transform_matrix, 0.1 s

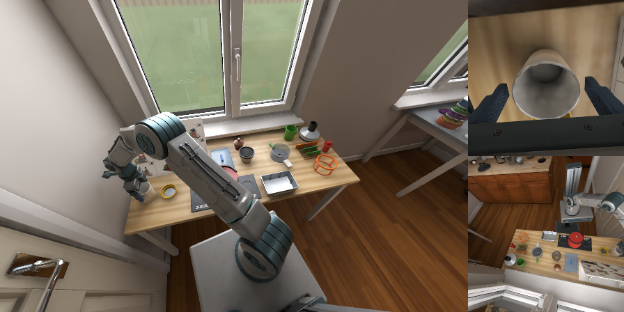R 527 386 86, 1 0 -100, 99 -17 1, 101. Base. Camera -4 120 775, 61 -26 -75, -39 -92 0
matrix: 0.171 0.985 0.010 0.527 0.985 -0.171 0.001 0.386 0.003 0.009 -1.000 0.086; gripper: 0.101
base: 0.000 0.000 0.000

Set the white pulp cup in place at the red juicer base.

matrix: 0.171 0.985 0.010 0.526 0.985 -0.171 0.002 0.386 0.003 0.010 -1.000 0.086; gripper: 0.075
